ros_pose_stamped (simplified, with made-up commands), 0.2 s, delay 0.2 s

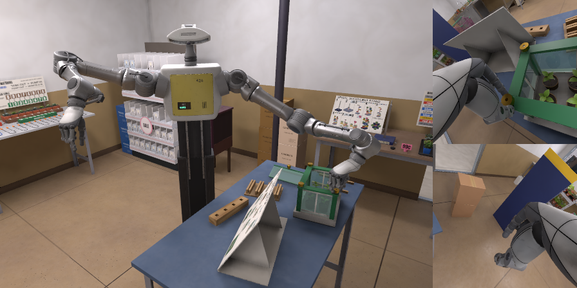R 521 -453 440, 0 0 -100, 98 -21 0, 21, tips 14 24 134, 17 77 136, 7 47 80, -11 43 71. L 555 607 184, 0 0 -100, -17 99 0, 10, tips 16 -32 134, 16 -68 135, 7 -48 68, -11 -47 60. Base. Camera 1614 0 851, -93 7 -37, 9 100 -2
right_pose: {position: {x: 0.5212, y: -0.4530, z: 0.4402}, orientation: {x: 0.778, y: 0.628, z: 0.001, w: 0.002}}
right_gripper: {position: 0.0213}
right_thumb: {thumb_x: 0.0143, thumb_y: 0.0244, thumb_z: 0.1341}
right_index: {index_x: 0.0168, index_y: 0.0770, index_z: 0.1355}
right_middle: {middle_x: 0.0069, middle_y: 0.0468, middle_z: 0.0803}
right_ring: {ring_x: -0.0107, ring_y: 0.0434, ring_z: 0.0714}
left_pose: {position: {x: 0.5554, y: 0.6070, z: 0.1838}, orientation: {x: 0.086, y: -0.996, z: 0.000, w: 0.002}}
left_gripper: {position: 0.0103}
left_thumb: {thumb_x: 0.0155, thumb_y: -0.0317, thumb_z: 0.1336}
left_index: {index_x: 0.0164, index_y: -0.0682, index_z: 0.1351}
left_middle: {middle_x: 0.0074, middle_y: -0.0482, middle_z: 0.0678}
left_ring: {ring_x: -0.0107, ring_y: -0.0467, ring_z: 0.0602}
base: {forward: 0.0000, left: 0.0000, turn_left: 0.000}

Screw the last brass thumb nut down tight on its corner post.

right_pose: {position: {x: 0.5212, y: -0.4528, z: 0.4402}, orientation: {x: 0.778, y: 0.628, z: 0.000, w: 0.002}}
right_gripper: {position: 0.0211}
right_thumb: {thumb_x: 0.0139, thumb_y: 0.0241, thumb_z: 0.1341}
right_index: {index_x: 0.0164, index_y: 0.0773, index_z: 0.1355}
right_middle: {middle_x: 0.0067, middle_y: 0.0469, middle_z: 0.0801}
left_pose: {position: {x: 0.5545, y: 0.6068, z: 0.1876}, orientation: {x: 0.191, y: -0.982, z: -0.005, w: 0.001}}
left_gripper: {position: 0.0131}
left_thumb: {thumb_x: 0.0154, thumb_y: -0.0302, thumb_z: 0.1333}
left_index: {index_x: 0.0163, index_y: -0.0709, index_z: 0.1354}
left_middle: {middle_x: 0.0073, middle_y: -0.0483, middle_z: 0.0678}
left_ring: {ring_x: -0.0107, ring_y: -0.0468, ring_z: 0.0602}
base: {forward: 0.0001, left: 0.0000, turn_left: 0.000}
